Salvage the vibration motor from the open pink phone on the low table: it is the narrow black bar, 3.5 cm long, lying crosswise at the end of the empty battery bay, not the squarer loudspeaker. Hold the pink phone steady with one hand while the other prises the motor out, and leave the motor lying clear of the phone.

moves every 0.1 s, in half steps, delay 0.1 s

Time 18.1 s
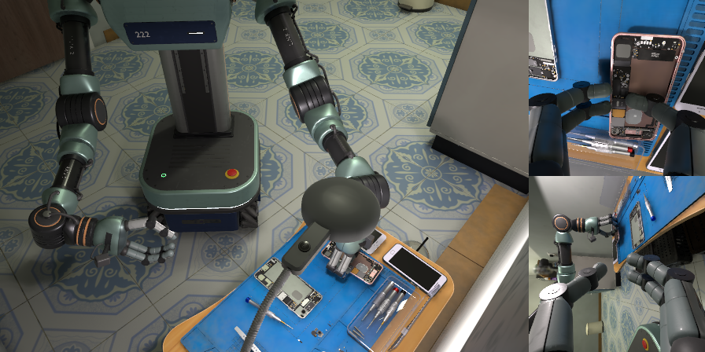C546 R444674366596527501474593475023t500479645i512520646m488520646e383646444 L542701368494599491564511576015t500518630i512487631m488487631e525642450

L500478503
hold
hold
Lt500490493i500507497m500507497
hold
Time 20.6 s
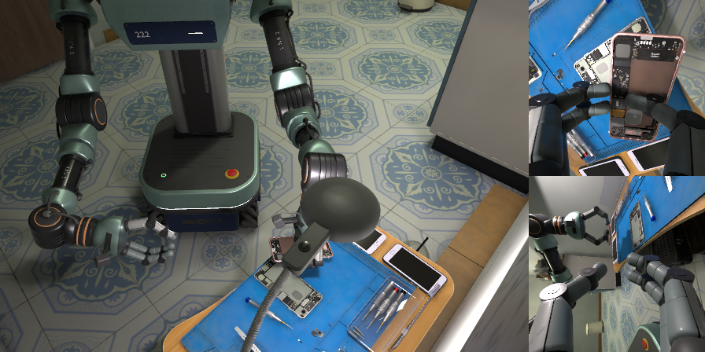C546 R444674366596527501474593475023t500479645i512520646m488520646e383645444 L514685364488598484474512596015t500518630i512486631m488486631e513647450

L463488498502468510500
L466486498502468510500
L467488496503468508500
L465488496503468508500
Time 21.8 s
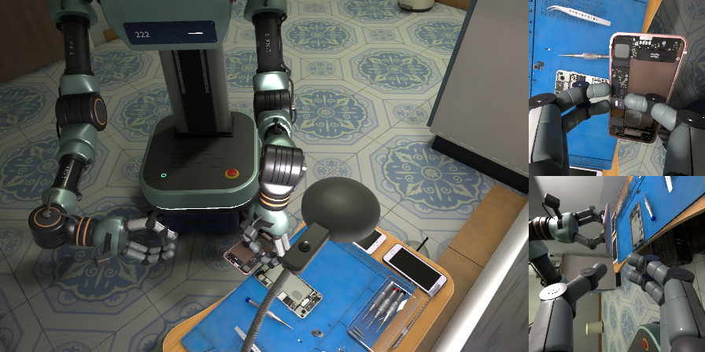C546 R444674366596527501474593475023t500479645i512520646m488520646e383646444 L492681361482596479417497556014t500517630i512486632m488486632e500649449

L465492496503468511500
L465494496503468511500
L463496498504468510500
L465496496504468510500
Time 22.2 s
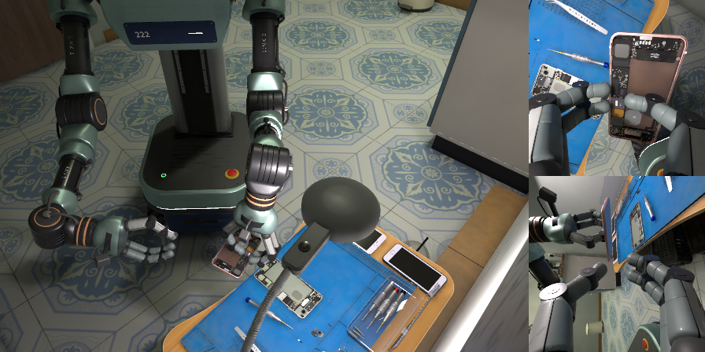C546 R444674366596527501474593475023t500479645i512520646m488520646e383646444 L484680360480595477406488532014t500517630i512486632m488486632e494649449

L465494496504468510500
L469496498504468510500
L469496498503470511500
L473498499503476508500
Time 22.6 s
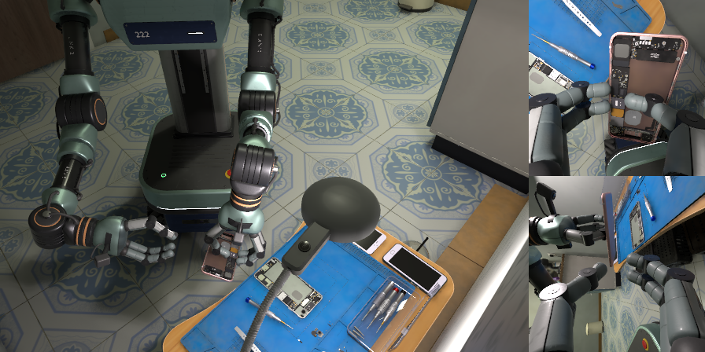C546 R444674366596527501474593475023t500479645i512520646m488520646e383646444 L478679359479595476402481511014t500517630i512485632m488486632e491648449

L480496498503484506500
L487496499502490504500
Lt500491493m500508495
hold
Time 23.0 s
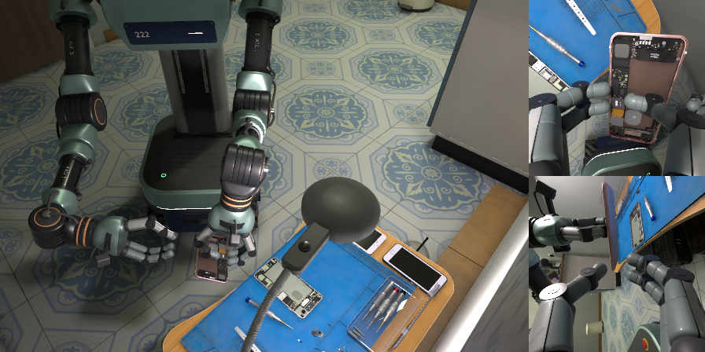C546 R444674366596527501474593475023t500479645i512520646m488520646e383645444 L473679358478594474403476498014t500517630i512485632m488486632e488648449

hold
hold
hold
L501500501
hold
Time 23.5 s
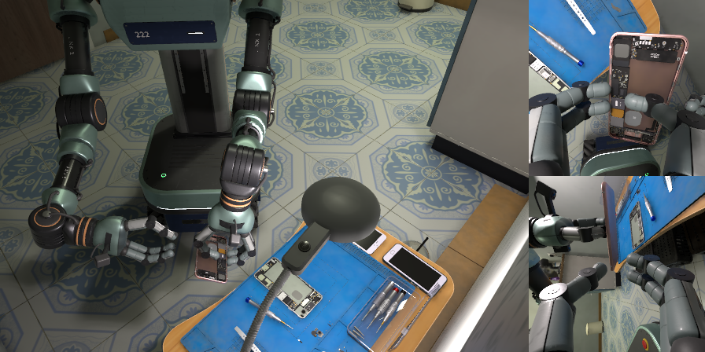C546 R444674366596527501474593475023t500479645i512520646m488520646e383646444 L473679358478594474403476497015t500517629i512485632m488486632e488648449

hold
hold
R513496504500500506500
R526496505499502510500
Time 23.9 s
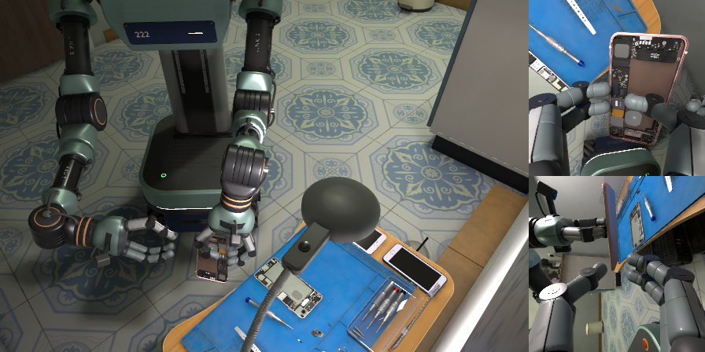C546 R444674366596528501473593475023t500479645i512520646m488520646e383646445 L473679358478594474403476497015t500517629i512485632m488486632e488648449

R543494505498504517500
R551496505498506520500
R554502505499504516500
R547510503499502507500
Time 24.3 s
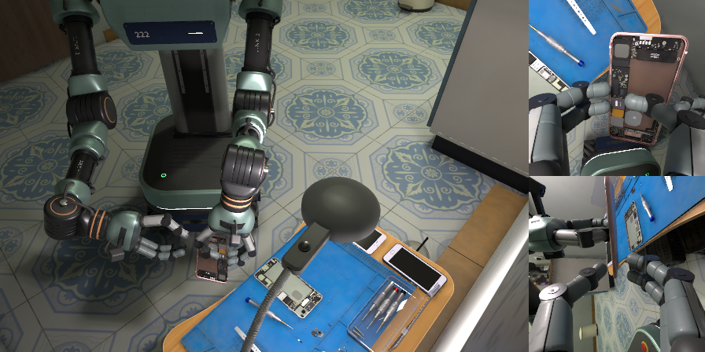C546 R452674367593538498463590475023t500479645i512520646m488520646e389647447 L473679358478594474403476497015t500517629i512485632m488486632e488648449

R541512501
R538514501499500501500
R528510499
R521506501
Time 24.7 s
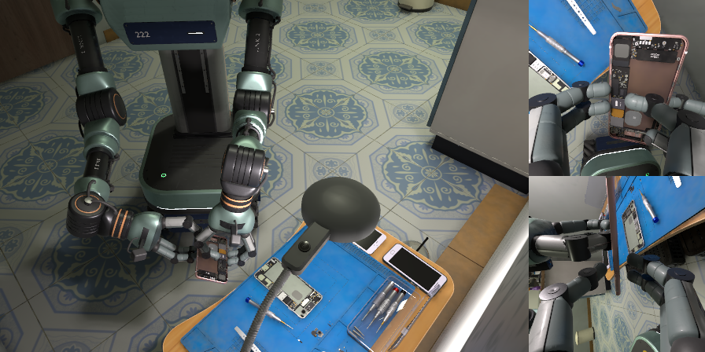C546 R461677367591541497460588475023t500479645i512520646m488520646e395645447 L473679358478594474403476497015t500517629i512485632m488486632e488648449

R510502501 Lt500491495i500508495
hold
hold
Rt500504500i500496500m500496500
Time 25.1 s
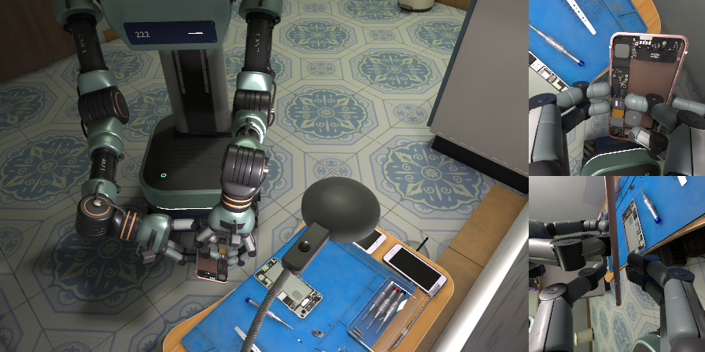C546 R464678367591541497460588475023t500479645i512520646m488520646e396644446 L473679358478594474403476497015t500517629i512486632m488486632e488648449

Rt500505500i500495500m500495500
Rt500505500
Rt500505500i500495500m500495500
Rt500505500i500495500m500495500
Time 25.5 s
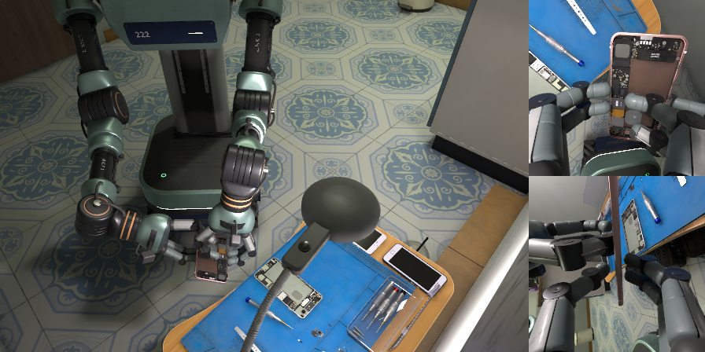C546 R464678367591541497460588474015t500484645i512516646m488516646e396644446 L473679358478594474403476497015t500518630i512486631m488486632e488648449

Rt500505500i500495500m500495500
Rt500505500i500495500m500495500
Rt500505500i500495500m500495500
Rt500505500i500495500m500498500
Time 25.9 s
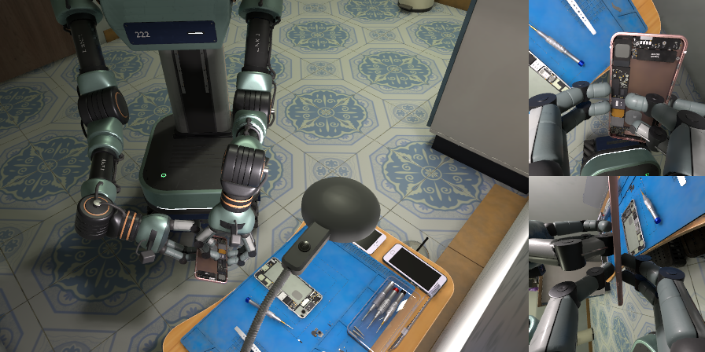C546 R464678367591541497460588474005t500489645i512511647m488511647e396644446 L473679358478594474403476497015t500518629i512486631m488486632e488648449

Rt500502499i500498499m500498499
Rt500508495i500493496m500492496
Rt500517490i500486493m500485493
Rt500522486i500481490m500481490
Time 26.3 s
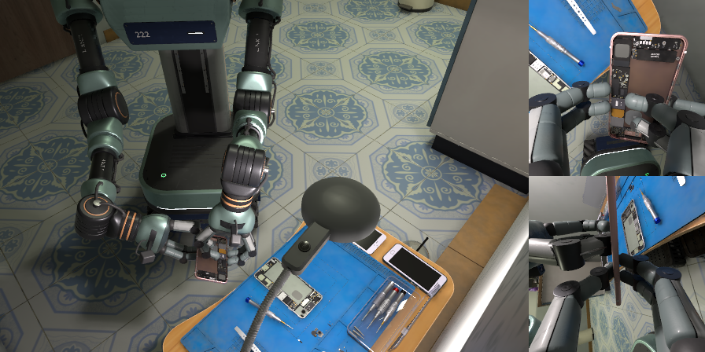C546 R464678367591541497460588475000t500494644i512508646m488508646e396644446 L473679358477594474403476497015t500518629i512486632m488486632e488648449

Rm500482491
Rt500520488i500481491m500482491
Lt500493496i500506497m500506497
Lt500498499i500502499m500502499
Lt500501500i500499500m500499500
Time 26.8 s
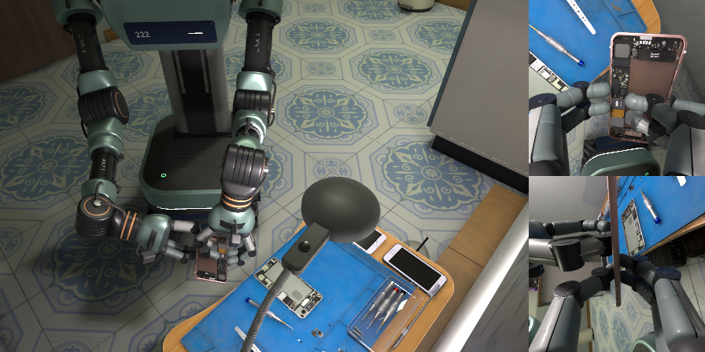C546 R464678367591541497460588475000t500495643i512507646m488507646e396644446 L473679358477594475403476497015t500518629i512486632m488486631e488648449

Lt500502500i500498500m500498500
Lt500504500i500496500m500496500
Lt500505500i500495500m500495500
Lt500507500i500493499m500493499
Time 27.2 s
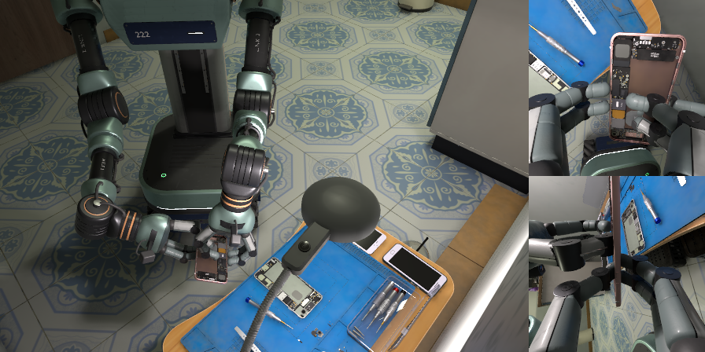C546 R464678367591541497460588475000t500495643i512508646m488507646e396644446 L473679358478594474403476497019t500520629i512483632m488484631e488648449

Lt500506500i500495499
Lt500505501
Lm500499500
hold
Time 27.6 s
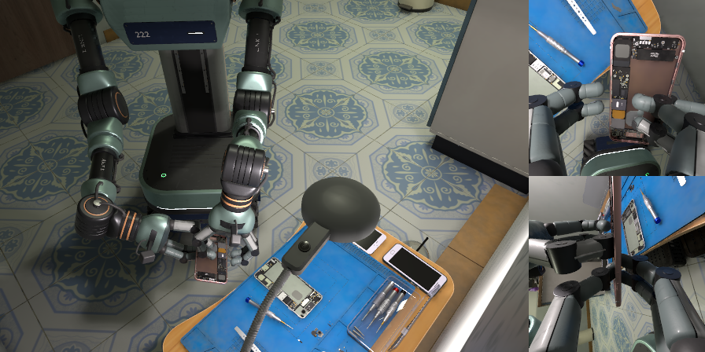C546 R464678367591541497460588475000t500495643i512508646m488507645e396644446 L473679358477594474403476497031t500526629i512478631m488478631e488648449

L503492503t500500501
L506484506
L509480505t500497500
L507482504t500496499
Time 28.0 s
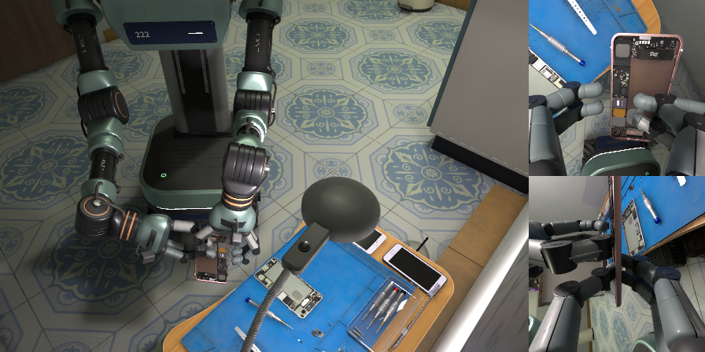C546 R464678367591541497460588475000t500495643i512508646m488507645e396644446 L474677359477594474403476497032t500527630i512478631m488478631e489648449

L504488504
hold
hold
hold
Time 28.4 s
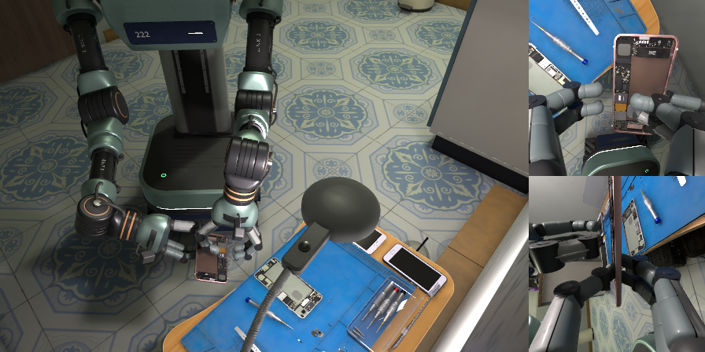C546 R464678367591541497460588475000t500495643i512508646m488507645e396644446 L475676359477594474403476497028t500523629i512478631m488478631e489648449

Ri500480489 L499496499497508497500
L497492494496516496500
L494490492494524494500
L494490492493532493500
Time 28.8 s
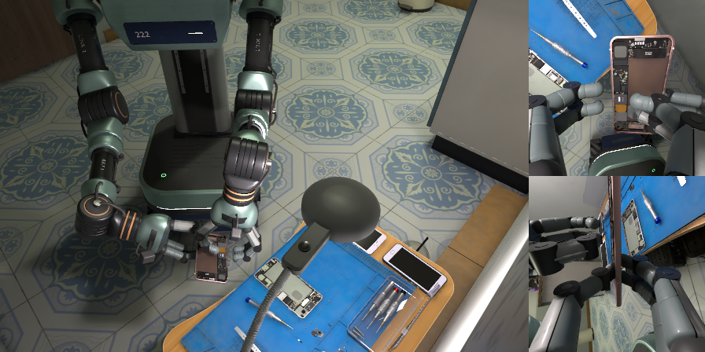C546 R464678367591541497460588475000t500495643i512507646m488507645e396644446 L475675359477594474403478505028t500523629i512478631m488478631e489648449

L493488490493536493500
L494488489493536493500
L494490489491536492500
L493490490490538493500
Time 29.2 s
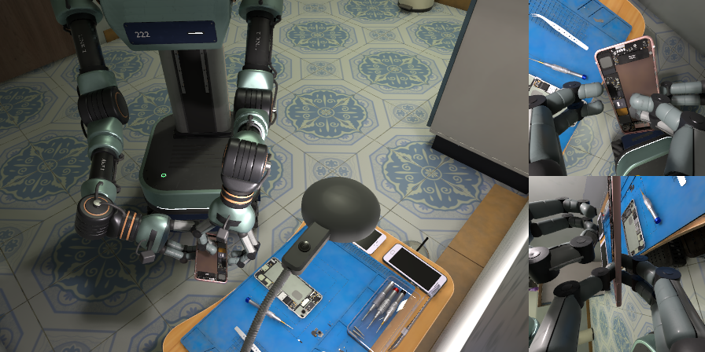C546 R464678367591541497460588475000t500495643i512507646m488507645e396644446 L473673356476594475407485535028t500523629i512478631m488478631e489645445

L493490490490538493500
L494490489491536492500
L493490487491536492500
L493494490491536495500
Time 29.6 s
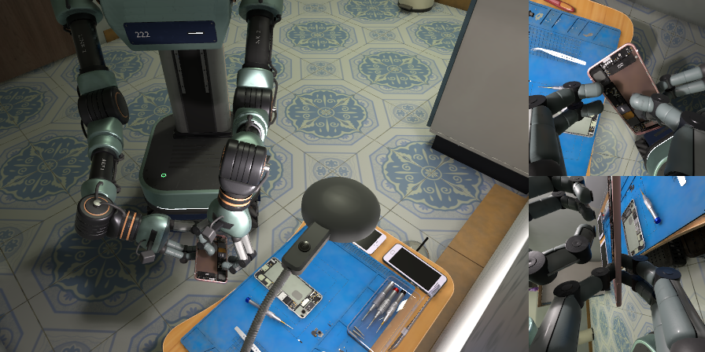C546 R464678367591541497460588475000t500495643i512507646m488507645e396644446 L472672353474594476420493559028t500523629i512478631m488478631e489642443

L493494490490536493500
L494494489490536493500
L493494490490538493500
L494494489490536493500
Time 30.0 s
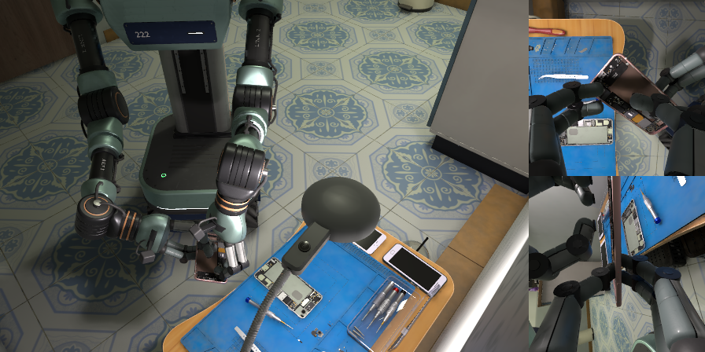C546 R464678367591541497460588475000t500495643i512507646m488507645e396644446 L470671351473593477436500577028t500523629i512478631m488478631e489640441

L493496490490536493500
L493496490489536495500
L494496489489536495500
L494498489490536493500
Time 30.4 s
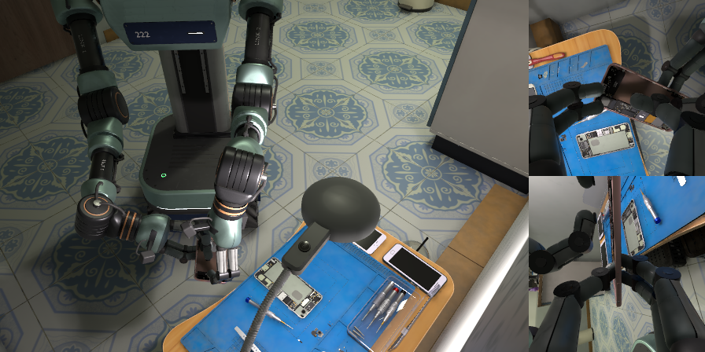C546 R464678367591541497460588475000t500495643i512507646m488507645e396644446 L469671348471593477459509591028t500523629i512478631m488478631e489637439

L493498490490536493500
L493498490489536495500
L494502492490530496500
L494506494494520497500
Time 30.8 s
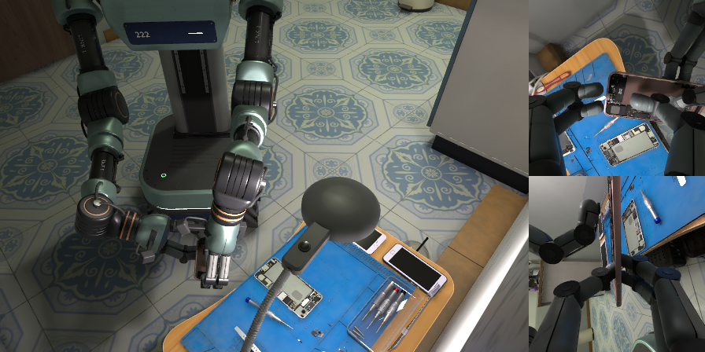C546 R464678367591541497460588475000t500495643i512507646m488507645e396644446 L468671346469593478484517597028t500523629i512478631m488478631e489634437

Rt500519489 L493510496497510497500
L493512496
L496510499500500500500
L497508500
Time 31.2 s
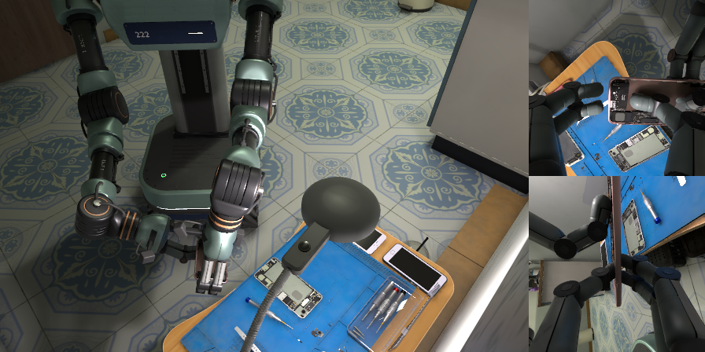C546 R464678367591541497460588475000t500495644i512507646m488507645e396644446 L466674345469593479491519598028t500523629i512478631m488478631e488633436

hold
hold
Lt500497500i500504500m500504500
Lt500496500i500505500m500505500
Li500505500m500505500
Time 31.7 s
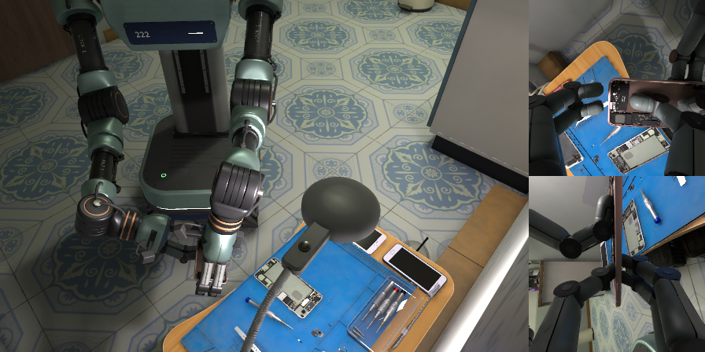C546 R464678367591541497460588475000t500495644i512507646m488507645e396644446 L466674345469593479491519598025t500522629i512479631m488479631e488633436

Lt500497500i500505500m500505500
Lt500497500i500505500m500505500
Lt500500501i500505500m500502500
Lt500500499i500501499m500501499
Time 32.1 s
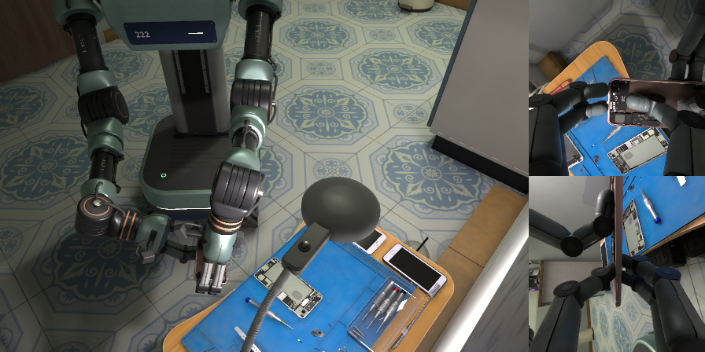C546 R464678367591541497460588475000t500495644i512508646m488507645e396644446 L466674345469593479491519598018t500519629i512484631m488484631e488633436

Lt500498498i500501498m500502498
Lt500498498
Lt500497499i500503499m500504499
Lt500496499
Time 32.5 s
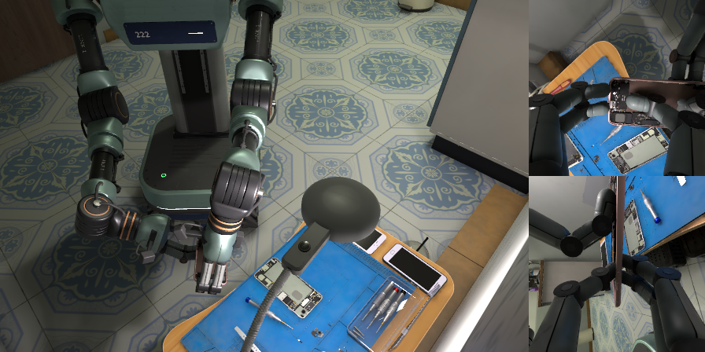C546 R464678367591541497460588475000t500495644i512508646m488506645e396644446 L466674345469593479491519598017t500519629i512485630m488485630e488633436

Li500504499
Lt500495498i500505499m500505499
Lt500494497i500505498m500505498
Li500506498m500506498
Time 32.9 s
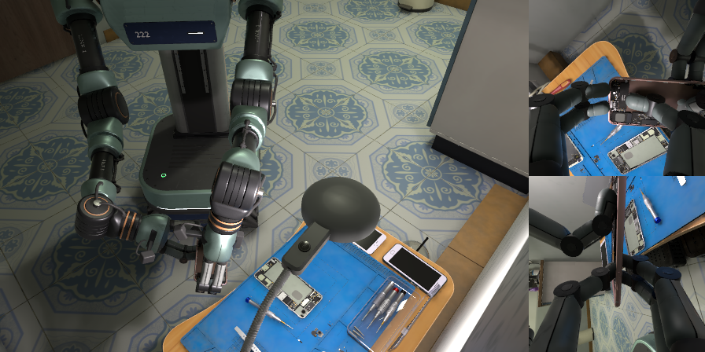C546 R464678367591541497460588475000t500495644i512508646m488506645e396644446 L466674345469593479491519598017t500519630i512485631m488485631e488633436

Lt500493497i500507497m500507497
hold
Lt500493496
hold
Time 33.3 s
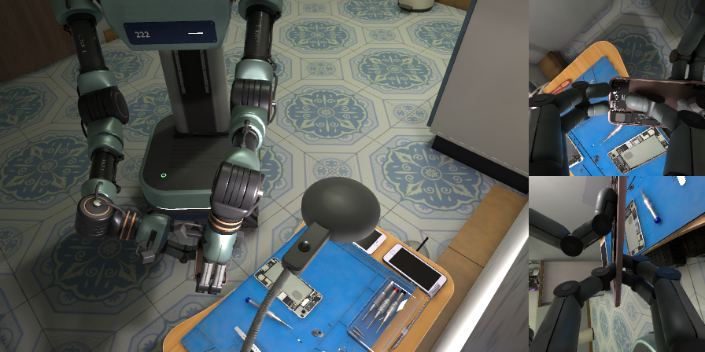C546 R464678367591541497460588475000t500495644i512508646m488506645e396644446 L466674345469593479491519598016t500518630i512485631m488485631e488633436

hold
Ri500479488
hold
hold
hold
hold
hold
hold
hold
hold
hold
hold
hold
hold
hold
hold
hold
hold
Rt500518490i500478488
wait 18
L499498501506502500500
L499498501511504500500
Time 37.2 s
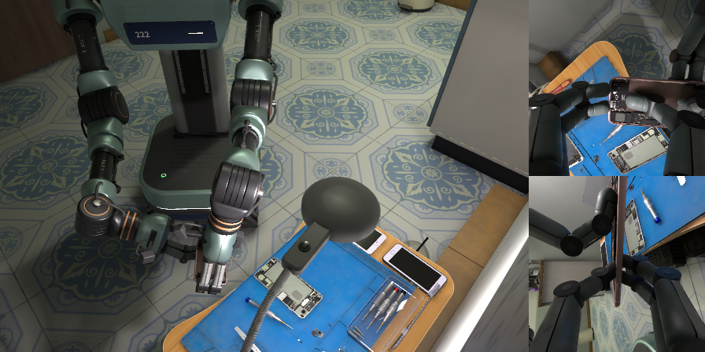C546 R464678367591541497460588475000t500495644i512508646m488506645e396644446 L466674345469593479491519598016t500518630i512485631m488485631e488632435

L501496501513504501500t500493497
R500498503500500500500 L501496501513504501500
L500496503513504501500
R500496500 L500496503511504500500t500493496
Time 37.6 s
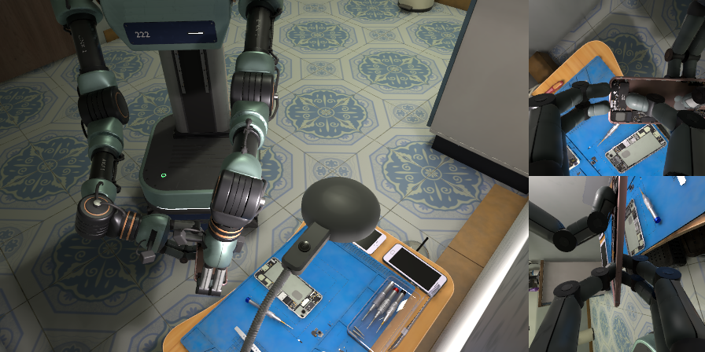C546 R464678367591541497460588475000t500495644i512508646m488506645e396645446 L466674345468594490494509599016t500519630i512486631m488486631e489625431

R500496500 L500496503
L500496503503502500500t500495497i500505498m500505498
L499498504t500498499i500502499m500502499
Lt500501500i500499500m500499500
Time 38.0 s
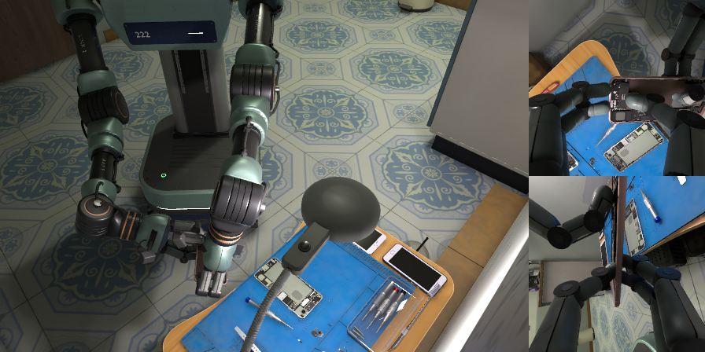C546 R464678367591541497460588475000t500495644i512508646m488506645e396644446 L466674345468595495496504600016t500519630i512486631m488486631e490618428

Lt500503500i500498500m500498500
Lt500504500i500496500m500496500
Lt500505500i500495500m500495500
Lt500503500i500494500m500493500
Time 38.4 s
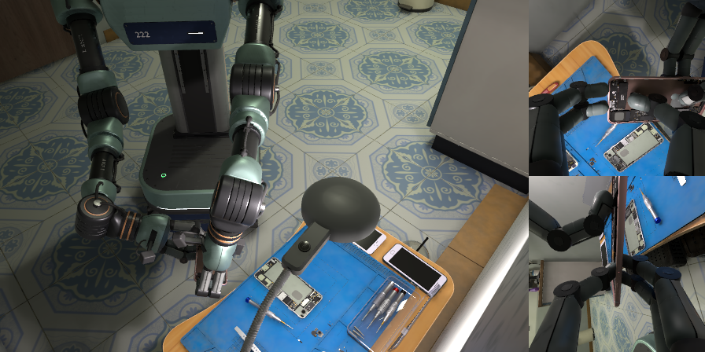C546 R464678367591541497460588475000t500495644i512507646m488506645e396644446 L466674345468595495496504600023t500522630i512482631m488482631e490618428

Lm500496500
Lt500500499i500498500
hold
L500496503
L502490504t500499500
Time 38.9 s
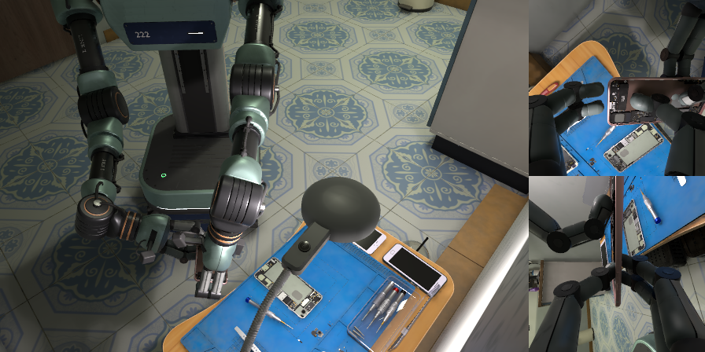C546 R464678367591541497460588475000t500495644i512507646m488506645e396644446 L466674345468594494496505600028t500523629i512478631m488478631e490618428

L504484507
L507480507493498499500
L506480508487494499500
L503488511483494500500
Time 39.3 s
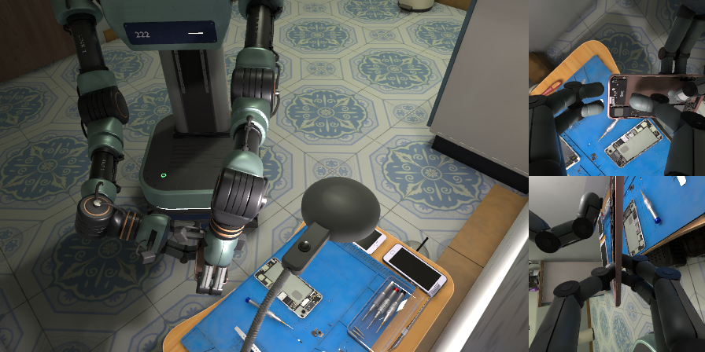C546 R464678367591541497460588475000t500495644i512507646m488506645e396644446 L467671345468594491495508600027t500523629i512478631m488478631e490621429

L500496511482494499500t500496500i500505499m500505499
L499500510486494497500t500495500i500506499
L496500507490496496500m500505500
L499500504494498497500t500497500i500504500m500504500
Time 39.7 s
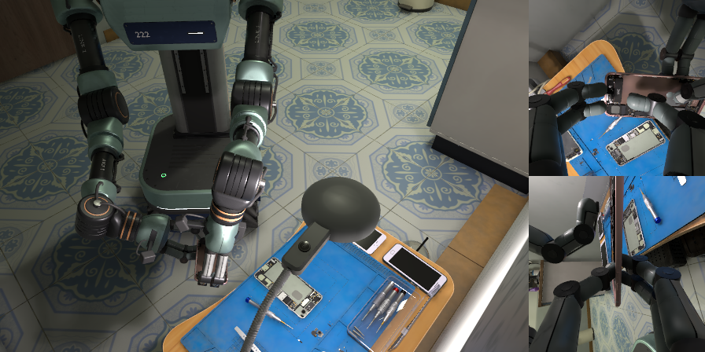C546 R464678367591541497460588475000t500495644i512507646m488506645e396644446 L467671347470593478491520598018t500518629i512483630m488482630e488635437

Lt500498500m500503500
Lt500501500i500501500m500501500
Lt500498498i500503499m500503499
L499498501t500500499i500501500m500501500
Ri500478487m500484492 L499500501t500497499i500502499m500502499
L497504500503500500500t500500501i500500501m500501500
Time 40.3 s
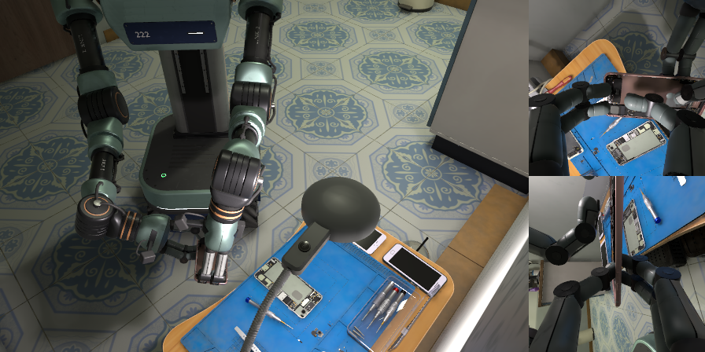C546 R464678367591541497460588475000t500495644i512507646m488506645e396644446 L467671347471593477490521597013t500517628i512486630m488486630e488636438

L497508497507500501500t500499501i500499500m500500501
L497512497508500500500m500499501
L497514497508500500500i500499500
L496512499508502500500
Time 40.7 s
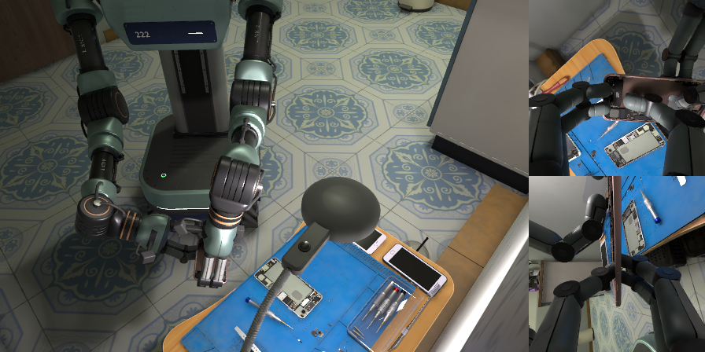C546 R464678367591541497460588475000t500495644i512507646m488506646e396644446 L467674347471594482491516598013t500516629i512486630m488486631e488632435

L496508499506502500500
L497506500506500500500
hold
hold
